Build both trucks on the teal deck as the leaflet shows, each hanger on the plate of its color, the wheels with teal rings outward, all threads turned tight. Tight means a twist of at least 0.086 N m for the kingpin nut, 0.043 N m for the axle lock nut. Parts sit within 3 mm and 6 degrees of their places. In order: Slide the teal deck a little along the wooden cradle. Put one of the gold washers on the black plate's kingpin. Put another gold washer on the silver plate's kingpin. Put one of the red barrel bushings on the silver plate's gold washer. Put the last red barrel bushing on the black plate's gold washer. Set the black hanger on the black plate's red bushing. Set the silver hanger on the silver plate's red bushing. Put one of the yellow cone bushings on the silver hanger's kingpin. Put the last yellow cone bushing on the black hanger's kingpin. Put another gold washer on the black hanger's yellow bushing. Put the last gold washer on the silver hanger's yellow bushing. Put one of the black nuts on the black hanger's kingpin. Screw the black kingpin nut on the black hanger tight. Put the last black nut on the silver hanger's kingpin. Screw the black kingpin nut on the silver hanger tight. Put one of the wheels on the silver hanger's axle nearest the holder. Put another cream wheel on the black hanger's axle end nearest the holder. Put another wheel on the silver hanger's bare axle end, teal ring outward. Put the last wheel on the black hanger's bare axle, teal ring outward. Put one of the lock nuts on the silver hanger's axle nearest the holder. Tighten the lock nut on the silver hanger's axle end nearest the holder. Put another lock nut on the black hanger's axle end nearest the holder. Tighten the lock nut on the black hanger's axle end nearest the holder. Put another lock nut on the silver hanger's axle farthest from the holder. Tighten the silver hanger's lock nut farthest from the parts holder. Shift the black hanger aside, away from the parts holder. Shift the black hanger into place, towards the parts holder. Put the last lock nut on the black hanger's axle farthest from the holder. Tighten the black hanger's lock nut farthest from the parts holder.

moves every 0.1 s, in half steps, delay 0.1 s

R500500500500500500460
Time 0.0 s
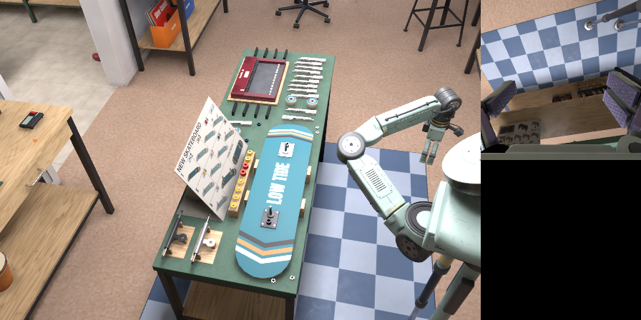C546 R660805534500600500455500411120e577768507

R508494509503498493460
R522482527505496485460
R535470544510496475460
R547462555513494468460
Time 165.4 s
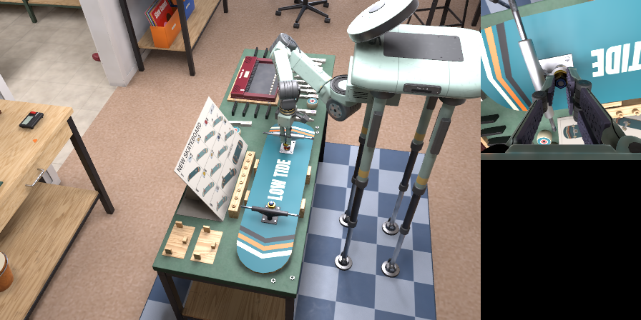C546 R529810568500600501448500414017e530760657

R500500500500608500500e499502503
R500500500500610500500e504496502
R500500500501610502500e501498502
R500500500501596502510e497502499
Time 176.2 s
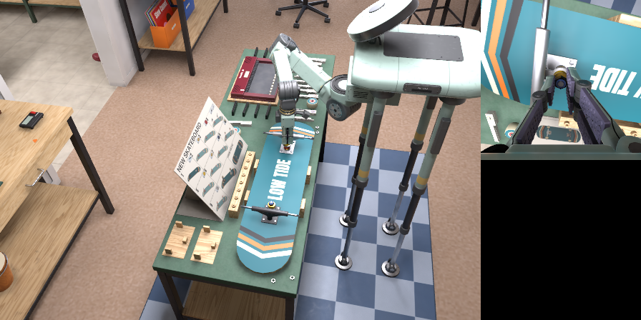C546 R529810568501600500485500401017e530760658

R500500500501610502500e494508499
R500500500500610500500e497504499
R500500500500612500500e501498502
R500500500500610500500e503494501
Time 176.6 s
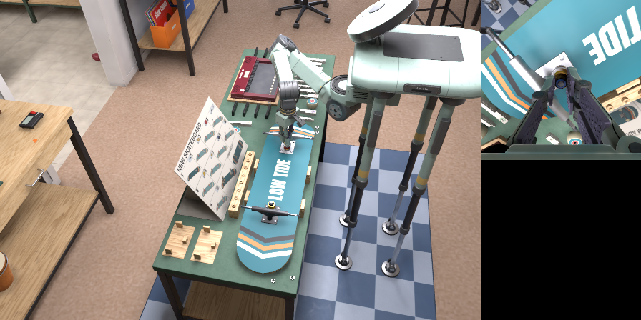C546 R529810568500600500420500440016e530761657

R500500500500610500500e500500500
R502500499500596500510e497502499
R502498499500524500506e482526495
R503498501500442500500
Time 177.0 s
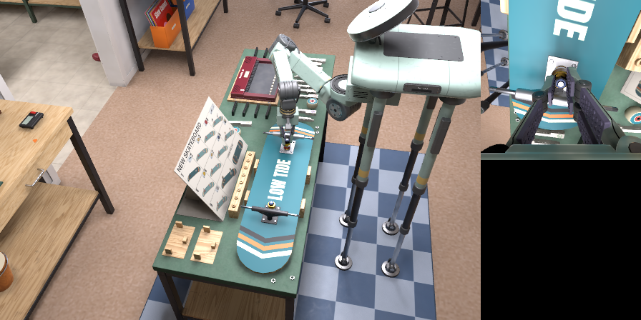C546 R529810568500600500401500512017e530761658

R498498501500398500500e461560487
R498496501500392500500e476532489
R500496500500392500500e493508497
R500498500500390500500e502494499
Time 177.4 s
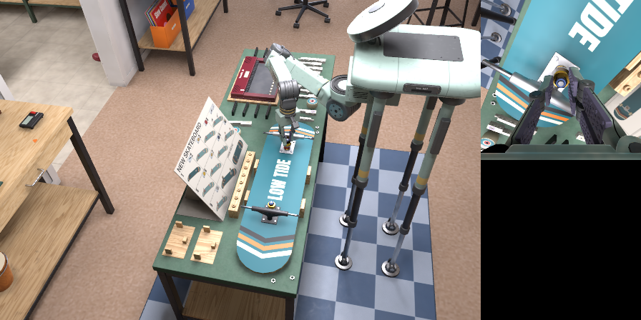C546 R529810568500600500409500458023e524770656

R500500500500392500500e500500500
R500500500500392500500e499502498
R500500500500392500500e502496499
R498498501500390500500e503494501
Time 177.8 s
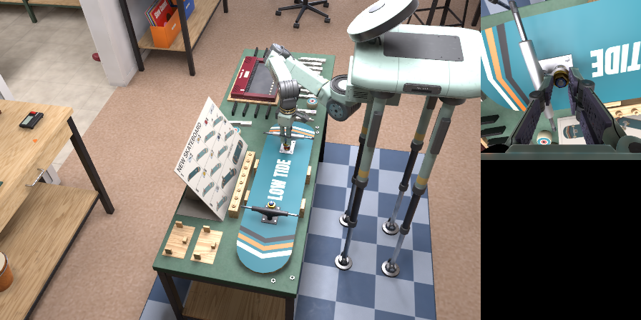C546 R529809568500600500466500406023e523770656

R498500501500390500500e499502503
R500504500500390500500e497506499
R500504500500388500500e500500500
R500502500500392500500e503494501
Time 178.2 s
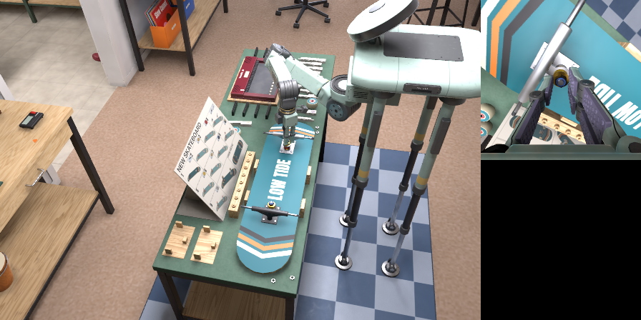C546 R529810568501600500543500410023e523770656

R500502500500392500500e493510497
R500504500500398500500
R499504498498432501500
R499502498500472500500e492510495
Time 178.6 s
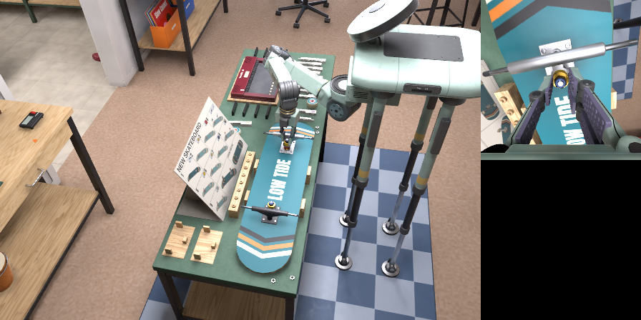C546 R529810568501600500593500464023e522773655

hold
hold
R499500503498546501489
R499498503499590503500
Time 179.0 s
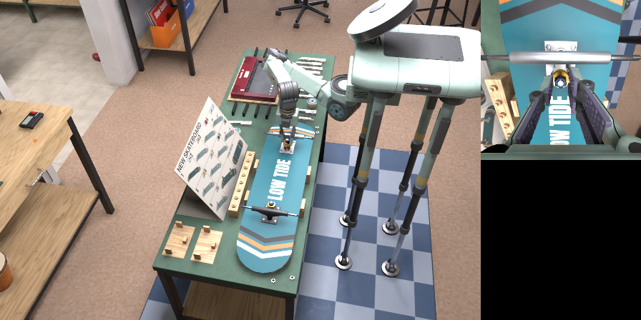C546 R529810568500600500597500476023e521775654

R501498502501608502500
R502500499500608500500e546430513
R500500500499608498500e531458509
R502500499500610500500e512482504
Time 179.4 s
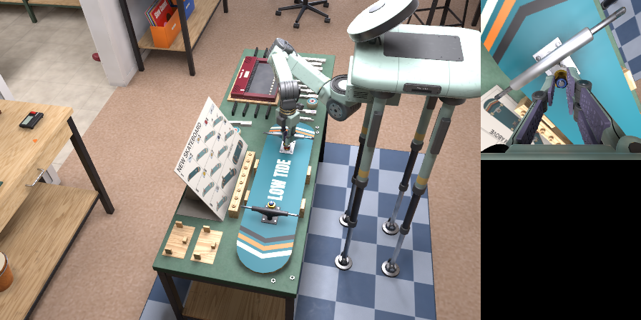C546 R528810568499600500559501419017e529763657

R502500499500608500500e503496501
R502500499498612501500e504496502
R502500499498610501500e499504503
R500500500498610501500e498504501
